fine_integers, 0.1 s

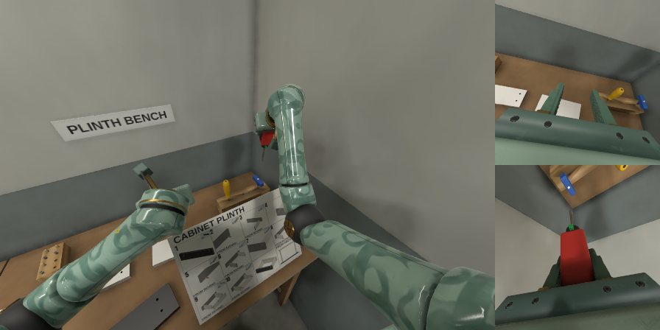R 640 -225 428, 72 -5 -69, 6 100 -1, 42. L 485 112 342, 80 18 -57, 24 -97 3, 50. Base. Head -14 37. Camera 116 -22 694, 78 -20 -60, -25 -97 0
63955,-22508,42831,621,23348,-424,4176,48531,11231,34162,-26879,-3506,-14046,4973,0,0,0,-2490,6428

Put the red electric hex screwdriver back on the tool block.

64706,-21002,39649,-757,24255,70,3155,48516,11235,34172,-26877,-3507,-14052,4973,2,3,1,-2486,6430
